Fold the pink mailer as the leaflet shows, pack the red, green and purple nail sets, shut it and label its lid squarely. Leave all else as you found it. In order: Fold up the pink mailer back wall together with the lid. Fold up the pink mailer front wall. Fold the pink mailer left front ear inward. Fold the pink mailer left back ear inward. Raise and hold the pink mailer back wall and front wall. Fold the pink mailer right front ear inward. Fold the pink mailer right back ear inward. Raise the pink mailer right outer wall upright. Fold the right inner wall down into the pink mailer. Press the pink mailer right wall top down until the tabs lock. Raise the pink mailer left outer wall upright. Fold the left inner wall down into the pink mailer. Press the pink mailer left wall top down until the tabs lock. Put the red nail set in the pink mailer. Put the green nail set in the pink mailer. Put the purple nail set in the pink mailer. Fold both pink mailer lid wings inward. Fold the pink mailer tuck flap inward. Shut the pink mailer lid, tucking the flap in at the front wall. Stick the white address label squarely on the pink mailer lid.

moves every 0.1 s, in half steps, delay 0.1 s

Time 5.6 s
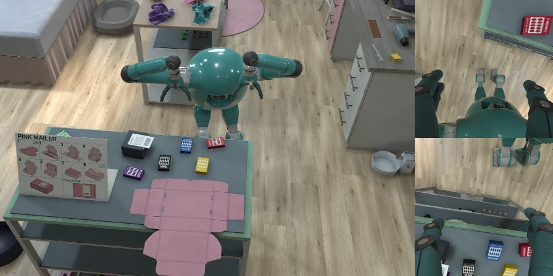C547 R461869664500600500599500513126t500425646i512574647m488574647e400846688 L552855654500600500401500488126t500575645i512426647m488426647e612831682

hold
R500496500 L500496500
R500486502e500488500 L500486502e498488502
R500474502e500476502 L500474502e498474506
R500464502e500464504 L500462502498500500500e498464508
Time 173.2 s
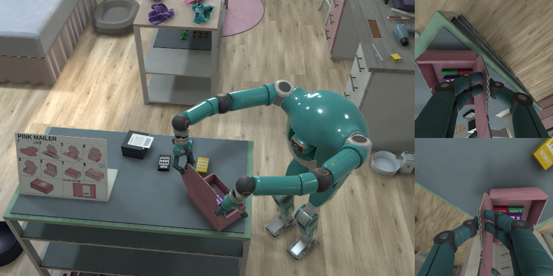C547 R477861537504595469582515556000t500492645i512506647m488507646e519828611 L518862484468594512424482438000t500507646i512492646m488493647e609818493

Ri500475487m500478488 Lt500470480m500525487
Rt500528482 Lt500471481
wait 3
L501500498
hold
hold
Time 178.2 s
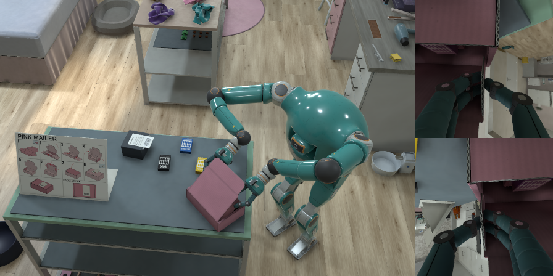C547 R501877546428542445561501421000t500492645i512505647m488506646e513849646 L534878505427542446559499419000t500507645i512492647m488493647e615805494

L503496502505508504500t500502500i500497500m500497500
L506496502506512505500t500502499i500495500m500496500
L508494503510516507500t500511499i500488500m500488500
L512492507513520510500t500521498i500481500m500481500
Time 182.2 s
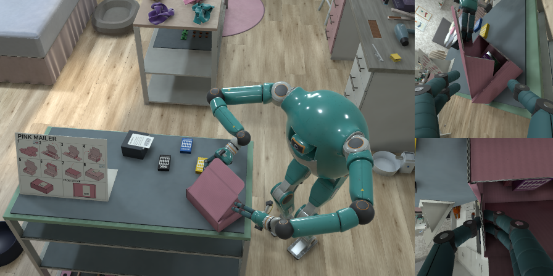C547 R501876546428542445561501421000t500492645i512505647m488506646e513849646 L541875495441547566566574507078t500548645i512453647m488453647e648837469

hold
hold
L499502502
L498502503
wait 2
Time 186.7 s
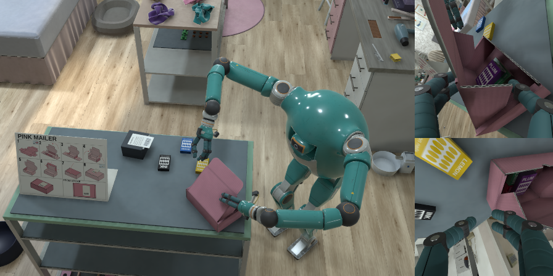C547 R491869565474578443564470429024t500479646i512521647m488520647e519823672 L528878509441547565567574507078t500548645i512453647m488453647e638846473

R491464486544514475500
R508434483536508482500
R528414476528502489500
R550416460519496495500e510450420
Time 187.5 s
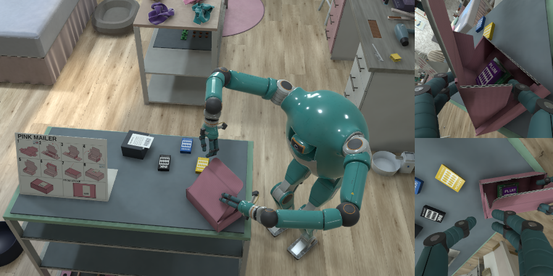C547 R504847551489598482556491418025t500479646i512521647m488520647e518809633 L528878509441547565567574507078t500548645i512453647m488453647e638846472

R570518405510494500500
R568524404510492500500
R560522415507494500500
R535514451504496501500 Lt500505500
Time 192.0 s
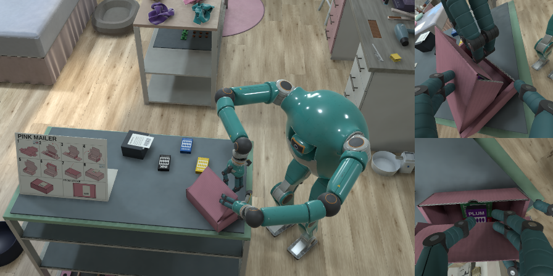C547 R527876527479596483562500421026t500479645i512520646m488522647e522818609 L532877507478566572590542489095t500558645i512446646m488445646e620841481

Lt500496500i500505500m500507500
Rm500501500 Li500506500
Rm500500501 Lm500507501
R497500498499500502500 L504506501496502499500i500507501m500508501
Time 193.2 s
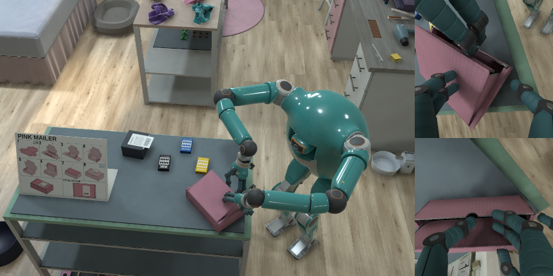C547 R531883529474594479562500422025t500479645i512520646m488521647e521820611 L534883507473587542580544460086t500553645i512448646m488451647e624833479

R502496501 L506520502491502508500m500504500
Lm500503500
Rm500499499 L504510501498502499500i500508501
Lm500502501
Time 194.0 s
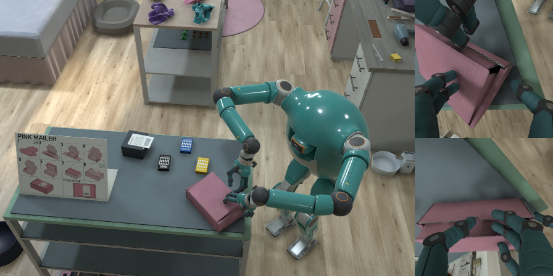C547 R533882532472594478562500421025t500479645i512520646m488520646e520819613 L535887507466587536576548457085t500553645i512449647m488451647e629833476

R499474552e491474548 L506532502488502513500
R490472553 L506532502490500510500m500500499
R486472552 L504526501494500508500i500506500
R481472551 L504524501
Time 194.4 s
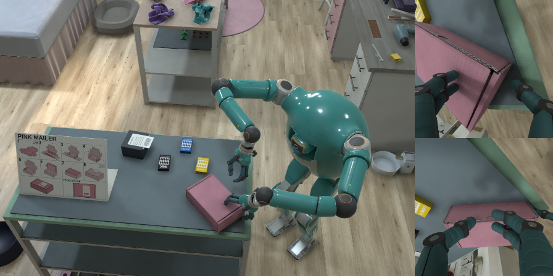C547 R533876544472593478561500421025t500479645i512520646m488520646e518815623 L535892508458586530572552453085t500553645i512451647m488450647e632834475

R481470548 L504518501497502500500i500505500m500500501
R475468546
R471470545500500500500 Lm500501501
R470470543
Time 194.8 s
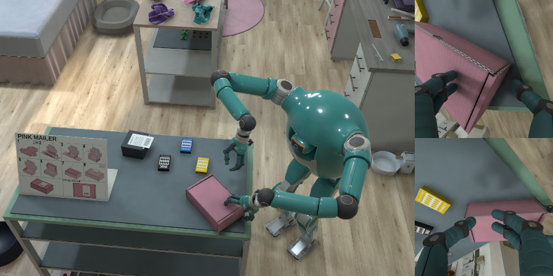C547 R528869554472593478561500421025t500479645i512520646m488520646e517812635 L535893508456585529570553452087t500553645i512449646m488448647e634835474

R471470538 L503512502
R480482523
R492494507
Lm500502500
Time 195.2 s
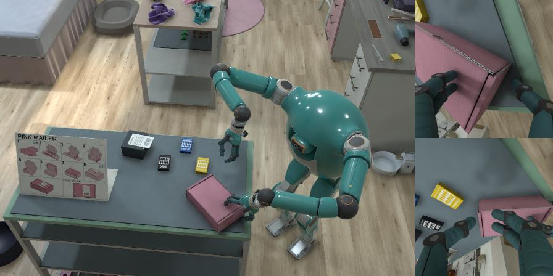C547 R523864561472593478562500421025t500479645i512520646m488520646e517811645 L535893508456585529570553453087t500553645i512449646m488448647e634835474

Lm500503500
L502510501
L502496501i500506501
L498478499
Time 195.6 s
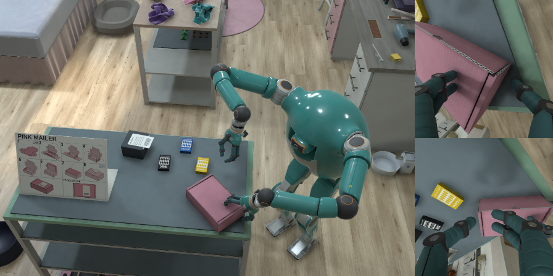C547 R523864561472593478561500421025t500479645i512520646m488520646e517811645 L535893508456585529570553452086t500553645i512449646m488448646e634835474

L492454494
L489442492i500499500m500499500
L492462494i500496499
L497488498i500495499
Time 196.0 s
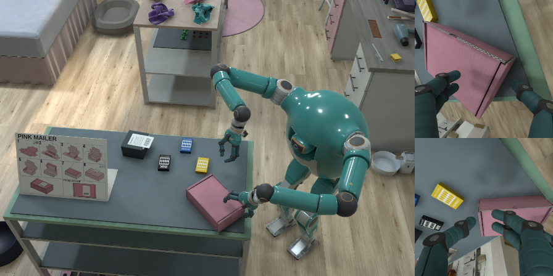C547 R523864561472593478561500421025t500479645i512520646m488520646e517811645 L534884506457586529571552452084t500553645i512454647m488450647e633832475

hold
hold
R500500497485520496500 L522490497506486492500t500494500i500505500m500504500
R499502494470542493500 L545480494512474484500t500486500i500512500m500512500e533472490
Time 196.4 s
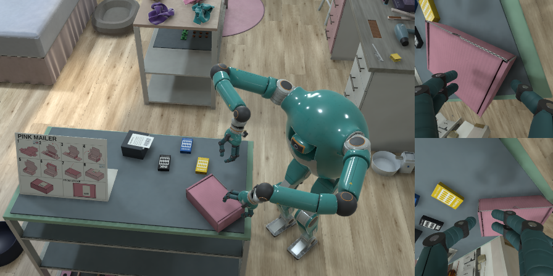C547 R523864560472593477560499420025t500479645i512520646m488520646e517811645 L534883506458586529572551453086t500553645i512450646m488449647e632831475

R499502492464550491500e501502521 L553474493515468484500i500512500m500512500
R500502490464550491500 L554476495516468482500i500512500m500512500
R500500490464550491500 L553476493515468481500t500496500i500512500m500512500
R499504492466550489500 L553480493515470481500t500491500i500512500m500512500
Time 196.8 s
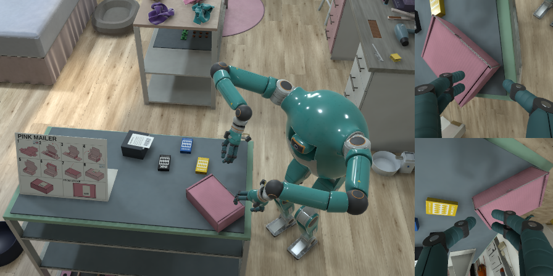C547 R523864558467587465527473408025t500479645i512520646m488520646e517812649 L546878505462588528587545477060t500539645i512463646m488462647e640825473

R499504492464550491500 L552478494516470482500t500489500i500512500m500512500
R500504490464550491500 L552476494516468482500t500489500i500512500m500512500
R500502490464550491500 L553476493515468481500t500489500i500512500m500512500
R500502490464550491500 L552478491513470482500t500489500i500511500m500511500
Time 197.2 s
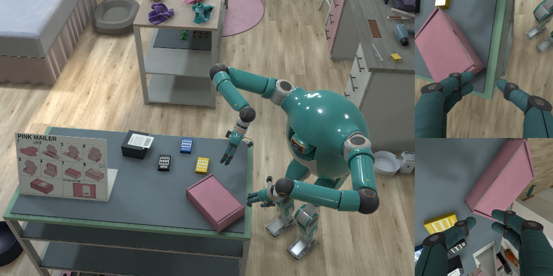C547 R522865556458580456490448415025t500479645i512520646m488520646e516814650 L557873503467590530594533504034t500528645i512477647m488477647e649822471

R500504490464550491500 L552478491513470482500t500489500i500505500m500505500
R500502490463550489500e496512472 L553476493515468481500t500499500i500501500
R501502488463550489500e497508468 L553476493516468482500t500493498i500507498m500508498
R500502490467548490500e496512462 L550480493515472484500t500497500i500502500m500502500
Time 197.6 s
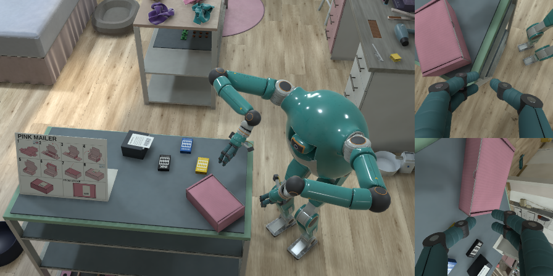C547 R522865554447571453458430442025t500479645i512520646m488520646e515817646 L569867501472591532594519529018t500519645i512484647m488484647e658818471

R500502493479530494500 L529488495508482489500t500493498i500505498m500505498
L508496499t500485494i500511496m500511496
Lt500499500i500501500m500501500
Lt500496499i500504499m500504499
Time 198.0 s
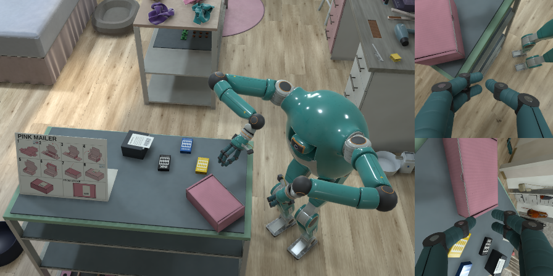C547 R522865553441567455446426460025t500479645i512520646m488520646e514819640 L574865501474591533591511540000t500508642i512493644m488493644e664817471

Lt500508504i500493503m500493503
Lm500494502
L501500498
hold
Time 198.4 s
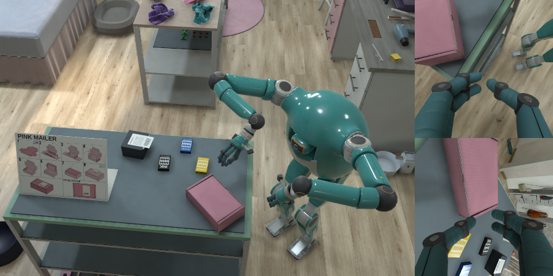C547 R522865552441567455447426459025t500479645i512520646m488520646e514819640 L574865501474591533591511540009t500514645i512488646m488488646e663817471

hold
R502500501
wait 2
B500500495
B500499481
B501499463
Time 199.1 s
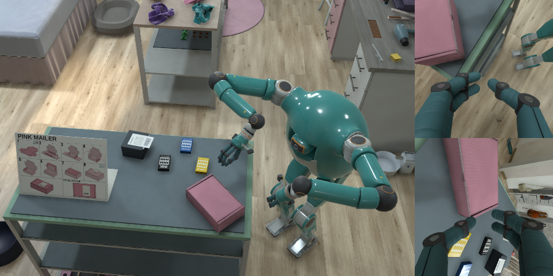C547 R522865553441567455446426460025t500479645i512520646m488520646e515819641 L574865501475591534591511539011t500515645i512487647m488486647e663817471

B502499450
R497500501 B502499445
B501499448
B501499459
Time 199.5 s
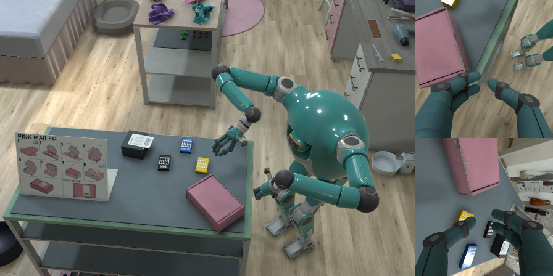C547 R515865570435567463442426467025t500479645i512520646m488520646e519819658 L559865511479591537596511527011t500515645i512487647m488486647e644817470

B501499478
hold
hold
L501500498
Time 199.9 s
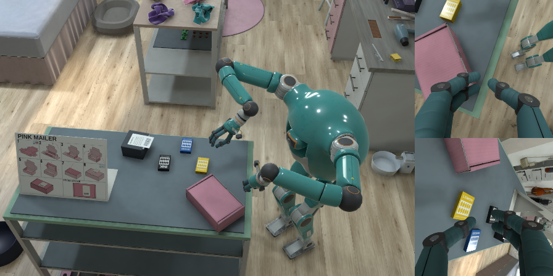C547 R512865581433567468439426472025t500479645i512520646m488520646e523819668 L551865519482591538598511519011t500515645i512487647m488486647e632817470

L500500500
hold
hold
hold
R493500501500502500500
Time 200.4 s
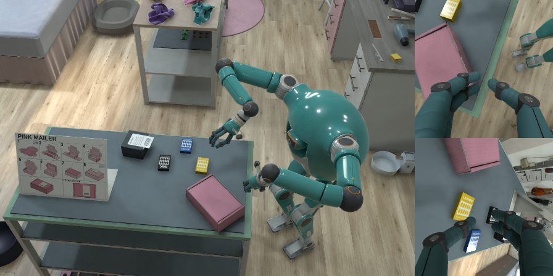C547 R512865580433567468439426472025t500479645i512520646m488520646e523819668 L552865518482591538597511519011t500515645i512487647m488486647e633817470

R452500513499510502500
R409502524499518502500
R388504532499522502500m500501500
R388502532498522504500e503510521
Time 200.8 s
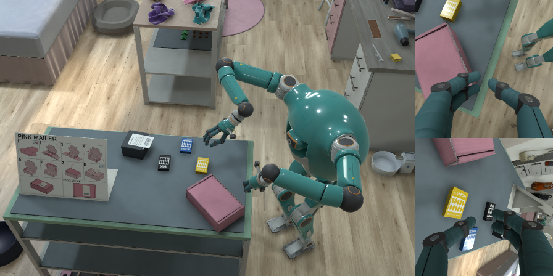C547 R502865583430566473438425477025t500479645i512520646m488520646e524821671 L552865518482591538597511519011t500515645i512487647m488486647e633817470

R389502530498524504500e501506512
R389502530498524504500e499506502
R387502530498522504500e496510494
R387504530498522504500e494512489
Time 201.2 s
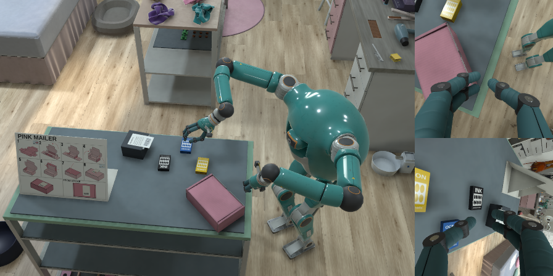C547 R477866590425565485436424488025t500479645i512520646m488521646e524822673 L552865518482591538597511519011t500515645i512487647m488486647e633816470

R390502529498524504500e492514479
R389500530497524505500e491514472
R387502530497522505500e489516462
R395502527498522504500e492512459
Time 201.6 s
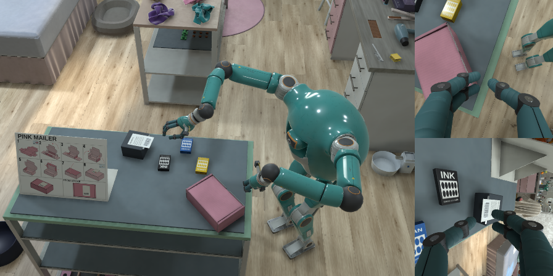C547 R452866597422563498437422500025t500479645i512520646m488521646e522825669 L552865518482591538597511519011t500515645i512487647m488486647e633817470

R435500516
R480500504499504502500
R500500500
hold
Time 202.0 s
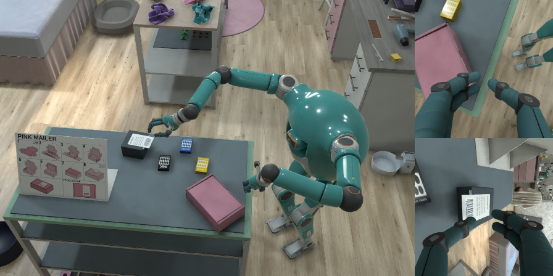C547 R438867602422562506439421507025t500479645i512520646m488521646e521827663 L552865518482591538598511519011t500515645i512487647m488486647e633817470

R503504499500500504500
R508528502502502521500
R514554504505502537500
R517568506505502546500
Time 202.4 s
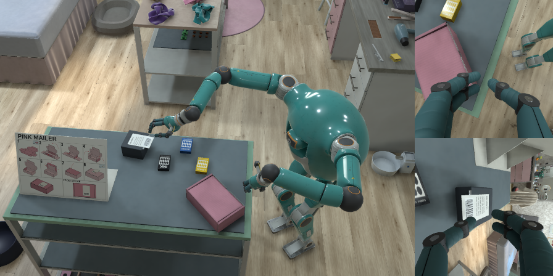C547 R439869602418556507444417507025t500479645i512520646m488521646e521829664 L552865518482591538598511519011t500515645i512487647m488486647e633816470

R517566506504502548500
R505556504503500541500
R490546502504500535500e498546481
R477528503502500521500
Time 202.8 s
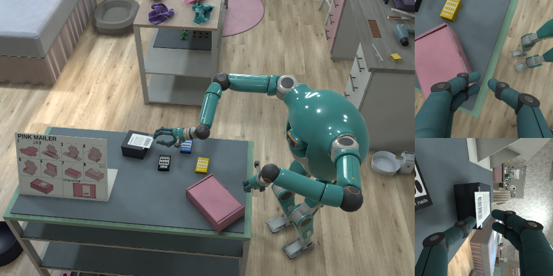C547 R441882603404527508474404505025t500479645i512520646m488521646e520841665 L552865518482591538598511519011t500515645i512487647m488486647e633817470

R470512504501500507500
R467500505
R471502502500500500500
R482500501
